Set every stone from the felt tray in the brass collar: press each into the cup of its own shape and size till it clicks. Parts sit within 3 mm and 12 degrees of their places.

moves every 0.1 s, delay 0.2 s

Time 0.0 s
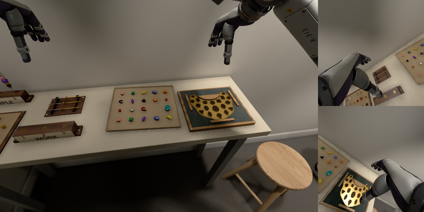C548 R552560367500600500486500599096t515488623i521606624m504606625r487607622l472604602e615557306 L421548349500600500514500401096t515512623i521394624m504394625r487393622l472396602e376543273 E492546

hold
R500497500 L500497500
R500490500e500491500 L500490500e500491500
R500481500e500482500 L500481500e500482500
R500474500e500476500 L500475500e500476500
R500473499e499475501 L500473499e501475501
R500476500e499477501 L500475500e501477501
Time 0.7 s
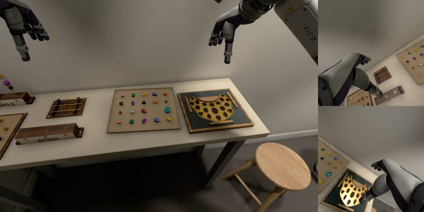C548 R552559367500600500486500599096t515488623i521606624m504606625r487607622l472604602e615558306 L421547349500600500514500401096t515512623i521394624m504394625r487393622l472396602e376544273 E492546

R500481500e500480500 L500481500e500480500
R500489500e502484498 L500489500e498484498
R500496500 L500496500
hold
hold
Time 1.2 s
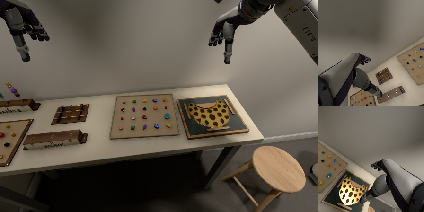C548 R552560366500600500486500599096t515488623i521606624m504606625r487607622l472604602e615557306 L421548349500600500514500401096t515512623i521394624m504394625r487393622l472396602e376544273 E492546

hold
hold
hold
Ri499500500m500491500r500498500
Ri497500500m500470494r500475500l501490505
Ri495500500m501447474r501445484l504460505
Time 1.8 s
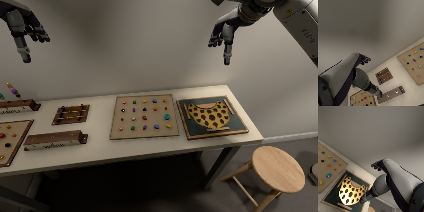C548 R552560367500600500486500599096t515488623i521606624m504606625r487607622l472604602e615557306 L421548349500600500514500401096t515512623i521394624m504394625r487393622l472396602e376543273 E492546

Ri495500500m502449453r502441459l507438483
Rm502470457r502462446l506448457
Rr501487462l503476456
Rr501499484l500498473
Rm500500498r501500496l500500493
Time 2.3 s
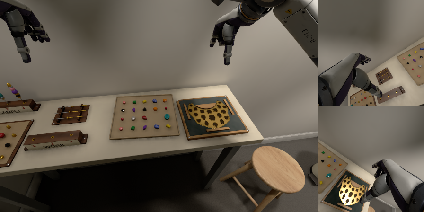C548 R552560367500600500486500599072t515488623i515605624m506545582r489541583l478542587e615557306 L421548349500600500514500401096t515512623i521394624m504394625r487393622l472396602e376543273 E492546

Rl501500498
R499500500500500501500r500500499l501500498
R497501499499500503500l501500498
R493502498498500506500l500500499
R488504497498501509500e502501498
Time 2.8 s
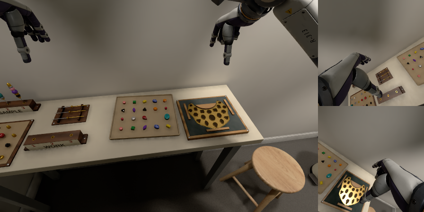C548 R551560367499600500486500599072t515488623i515605624m506544574r490540566l479539560e615557306 L421548349500600500514500401096t515512623i521394624m504394625r487393622l472396602e376543273 E492546

R483505495497502513500e506500495
R479504493495502518500e505501495
R475503490492503522500e505504495
R471502488489504526500e507503493
R468501485486505529500e508504492
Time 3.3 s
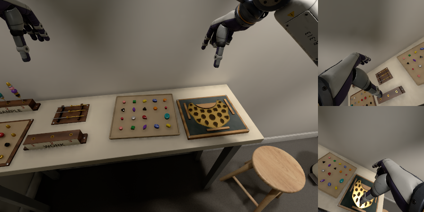C548 R543561364477597494488503599072t515488623i515605624m506544574r490540566l479538560e616558305 L421547349500600500514500401096t515512623i521394624m504394625r487393622l472396602e376543273 E492546

R468495484483507533500e508504491
R468490482479509536500e510505489
R469484481474511539500e512504487
R472479482469512540500e510505488
R477473486463514543500e510505487
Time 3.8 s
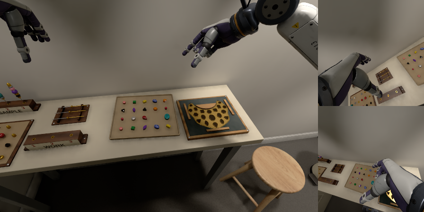C548 R525558355429567476492527596072t515488623i515605624m506544574r490540566l479538560e620560301 L421548349500600500514500401096t515512623i521394624m504394625r487393622l472396602e376543273 E492546

R484468491459515544500e513504484
R493466498453516545500e512505484
R503465507449517545500e513504483
R512467516444517546500e511503484
R522475524442517547500e512503482
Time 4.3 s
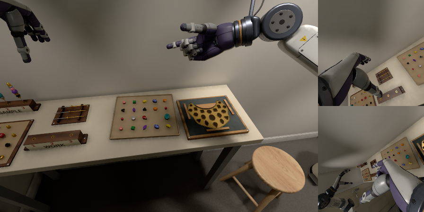C548 R515540351403482482475574562072t515488623i515605624m506544574r490540566l479538560e626562294 L421548349500600500514500401096t515512623i521394624m504394625r487393622l472396602e376543273 E492546

R531485533440517548500e511503482
R540498538438518548500
R547511540438518548500
R551526538439519549500
R554541534440520550500
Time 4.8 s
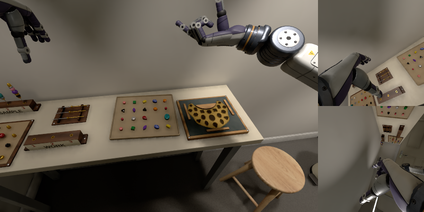C548 R531531369450437559421561499072t515488623i515605624m506544574r490540566l479538560e632563285 L421548349500600500514500401096t515512623i521394624m504394625r487393622l472396602e376543273 E492546

R555554527442522550500
R554562517445524548500e508497483
R551568506448527547500e508495483
R549572495451530545500e507494484
R542571486455531541500
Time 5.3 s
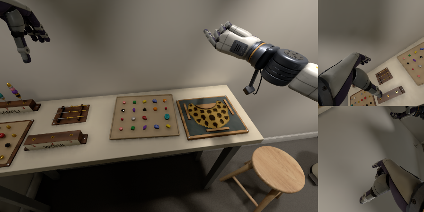C548 R561557384512511599403478514072t515488623i515605624m506544574r490540566l479538560e636562276 L421548349500600500514500401096t515512623i521394624m504394625r487393622l472396602e376543273 E492546

R534563483460530535500
R523552483465526528500
R514543485470521522500
R507535485474517518500
R503530484476515515500
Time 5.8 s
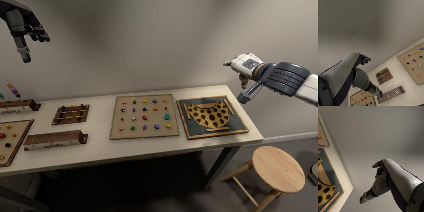C548 R579591375521581554449461577072t515488623i515605624m506544574r490540566l479538560e639561271 L421548349500600500514500401096t515512623i521394624m504394625r487393622l472396602e376543273 E492546

R501525484479514513500
R499521484481512511500
R498518485483510509500
R498514486486508508500
R498510489489506506500
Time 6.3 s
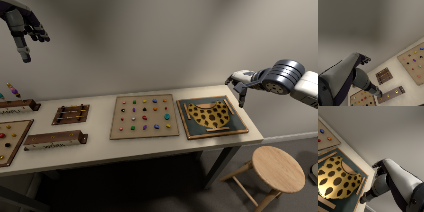C548 R579606366508598516478486596072t515488623i515605624m506544574r490540566l479538560e638562273 L421548349500600500514500401096t515512623i521394624m504394625r487393622l472396602e376543273 E492546

R499507492492504504500
R499504495494503502500
R499502497
hold
R500500500
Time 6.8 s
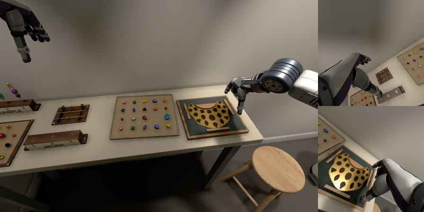C548 R578610361500600500487500599072t515488623i515605624m506544574r490540566l479538560e637563274 L421548349500600500514500401096t515512623i521394624m504394625r487393622l472396602e376543273 E492546

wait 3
B500500505
B500500516
B501500531
B502500544
B502500555
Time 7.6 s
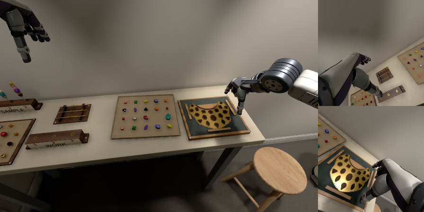C548 R578610361500600500487500599072t515488623i515605624m506544574r490540566l479538560e637563274 L421548349500600500514500401096t515512623i521394624m504394625r487393622l472396602e376543273 E492546

B502500563
B502500571
B502499574
B502499575
B502500574
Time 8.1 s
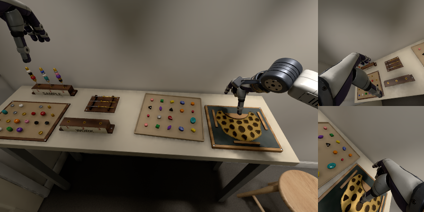C548 R578610361500600500487500599072t515488623i515605624m506544574r490540566l479538560e637563274 L421548349500600500514500401096t515512623i521394624m504394625r487393622l472396602e376543273 E492546

B501500570
B501499562
B501499554
B501500542
B501500530
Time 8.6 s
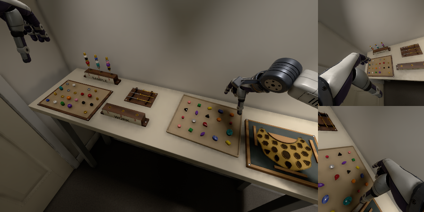C548 R578610361501600500487500599072t515488623i515605624m506544574r490540566l479538560e637563274 L421548349500600500514500401096t515512623i521394624m504394625r487393622l472396602e377543273 E492546

B501500516
hold
hold
hold
hold
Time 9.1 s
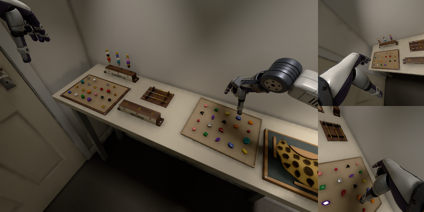C548 R578610361501600500487500599072t515488623i515605624m506544574r490540566l479538560e637563274 L421548349500600500514500401096t515512623i521394624m504394625r487393622l472396602e377543273 E492546

hold
hold
E494500
E473500
E441499
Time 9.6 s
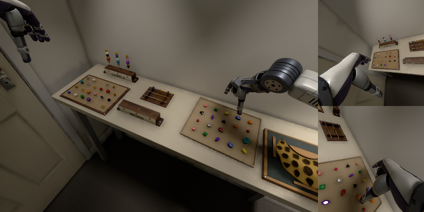C548 R578610361500600500487500599072t515488623i515605624m506544574r490540566l479538560e637563274 L421548349500600500514500401096t515512623i521394624m504394625r487393622l472396602e376543273 E492546

E407499
E381499
E369499
E372499
E390499
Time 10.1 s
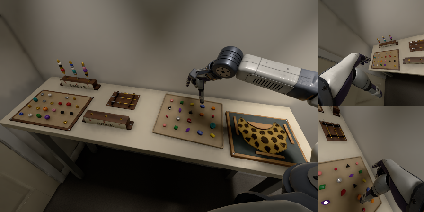C547 R532610378500600500456500590072t515488623i515605624m506544574r490540566l479538560e615563315 L387548316500600500545500411096t515512623i521394624m504394625r487393622l472396602e369543229 E473546

R499500500 E421499
hold
hold
hold
hold
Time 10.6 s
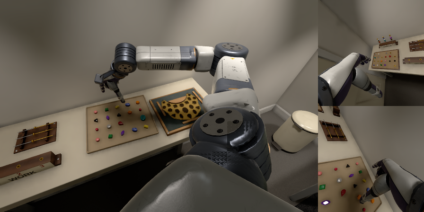C547 R451610371500600500416500554072t515488623i515605624m506544574r490540566l479538560e555563361 L359548244500600500585500447096t515512623i521394624m504394625r487393622l472396602e388543160 E442546

hold
hold
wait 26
R499520504t500505502i500490502
R497539509t500512502i500483502
R495541514500501500500t500511501i500484501
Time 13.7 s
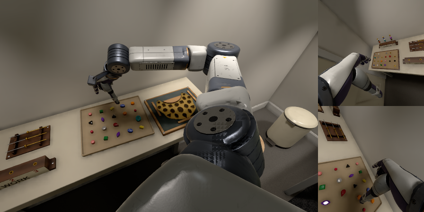C547 R448610370500600500415500552072t515488623i515605624m506544574r490540566l479538560e552563362 L359548240500600500586500449096t515512623i521394624m504394625r487393622l472396602e390543158 E441546

R493527517500501501500t500512500i500489500
R493516515t500509500i500489500
R495511512t500511500i500488500
R497508509t500511500i500489500
R498507506500501500500t500510500i500493500
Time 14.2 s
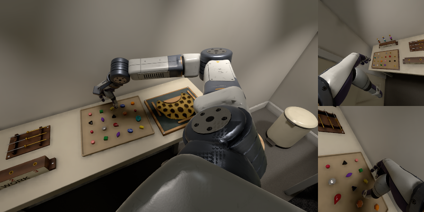C547 R445625377500600500415500553043t515505625i515582626m506544574r490540566l479538560e549568362 L359548240500600500586500449096t515512623i521394624m504394625r487393622l472396602e390543158 E441546

R498505503t500510500i500494500
R499503501t500509500i500495500
R500501501t500501499i500495499l500501499
Rt501512497i502484496m500500498r500500498l500501498
Rt500504499i500495499m500500499r500501500l500500499
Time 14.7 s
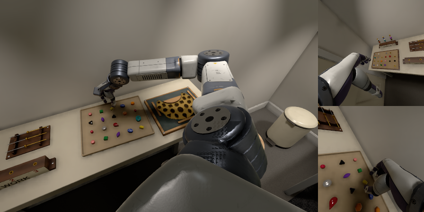C547 R444628379500600500415500553022t515520625i515571626m506544574r490540566l479539560e548570362 L359548240500600500586500449096t515512623i521394624m504394625r487393622l472396602e390543158 E441546

R500500500t501514497i501489497m500500498r500500498l500500498
Rt499498501i498509502m500500501r500500501l500500501
hold
Rm500500502
Rt500497501
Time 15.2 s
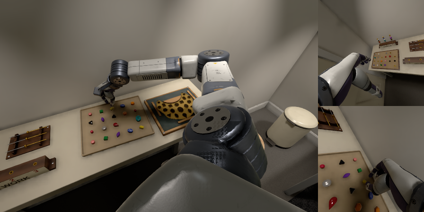C547 R444628379500600500415500553010t516528623i516564624m506544573r490540565l478539559e548570362 L359548240500600500586500449096t515512623i521394624m504394625r487393622l472396602e390543158 E441546

Ri500501500
hold
hold
hold
R501500501
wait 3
R501508501t500504500i500497500
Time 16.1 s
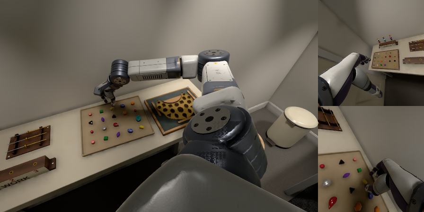C547 R445628379500600500415500553018t515524624i515570625m506544574r490540566l478539560e548570362 L359548240500600500586500449096t515512623i521394624m504394625r487393622l472396602e390543158 E441546

R501517502500501500500t501509498i501492498m500500499r500500499l501500499
R501521502t500503500i500497500m500500499r499500500l501500500
R501520501t500509498i501492498m500500499r500500499l500500499
R500514500t499497501i499503501m500500501r500500501l500500501
R500509499t501508498i501493498m500500499r500500499l500500499
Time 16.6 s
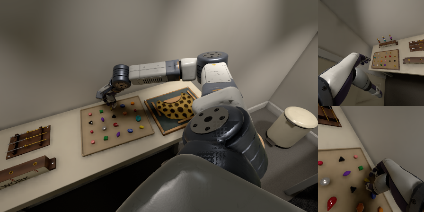C547 R445634380500600500416500554010t516529624i516565625m506543573r490540566l479539559e548571362 L359548240500600500586500449096t515512623i521394624m504394625r487393622l472396602e390543158 E441546

R500505499t500495501i499504501m500500501r500500501l500500501
R500505500
Rt500493502
Rt499493502i499505502
R501505500
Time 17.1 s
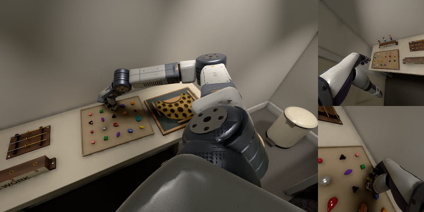C547 R445638380499600500416499554007t515532623i516563624m506543574r490540566l478539560e547573362 L359548241500600500586500449096t515512623i521394624m504394625r487393622l472396602e390543158 E441546

Rt499492501i499505501 L499500501
hold
R501505500t500503501i500497501
R501504500i500497500
R501503500t500505500i500495500
Ri501495499l501500499
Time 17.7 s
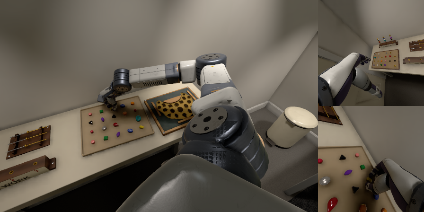C547 R444637380499600500416499554010t515529625i515564626m506543574r490540566l478539560e547573362 L359548240500600500586500449096t515512623i521394624m504394625r487393622l472396602e390543158 E441546

Rt501504499i501496500m500500498r500500498
Rl500500498
Rt500504499m500500498r500500498l500500498
Rt500504499i500498499m500500498
Rr500501499
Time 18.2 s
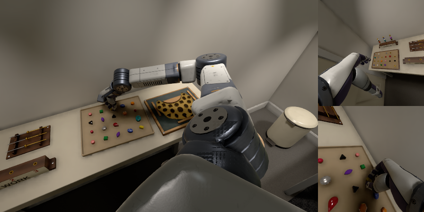C547 R445637380500600500416500554004t515532625i516558625m506543573r490540565l479539558e547573362 L359548240500600500586500449096t515512623i521394624m504394625r487393622l472396602e390543158 E441546

hold
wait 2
R500501501
R500496501
R500490501
R500483500
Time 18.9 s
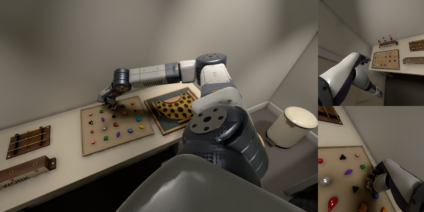C547 R445637380500600500416500554003t515533624i516558625m506544571r490541563l479539557e547573362 L359548240500600500586500449096t515512623i521394624m504394625r487393622l472396602e390543158 E441546

R500484499
R500490499
hold
hold
hold
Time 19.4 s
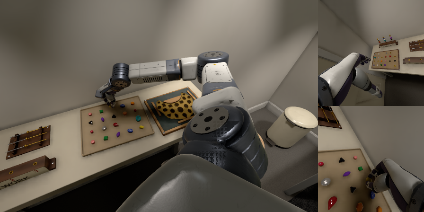C547 R445631380500600500416500554003t515533624i516558625m506544571r490541563l479539557e548571362 L359548240500600500586500449096t515512623i521394624m504394625r487393622l472396602e390543158 E441546

R510494502500497500500
R521488504500494500500
R536486506500491500500
R547488507500487500500
R558493510500484500500
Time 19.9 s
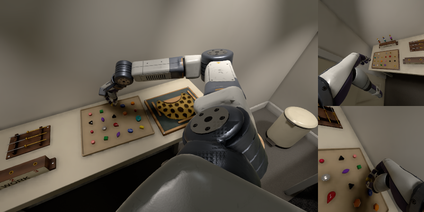C547 R449629381500600500414500551003t515533624i516558625m506544571r490541563l479539557e552568361 L359548240500600500586500449096t515512623i521394624m504394625r487393622l472396602e390543158 E441546

R564498511499482500500
R566500512499482500500
R565500512500482500500e533469478
R564500511500482500500e529478478
R565500511500482500500
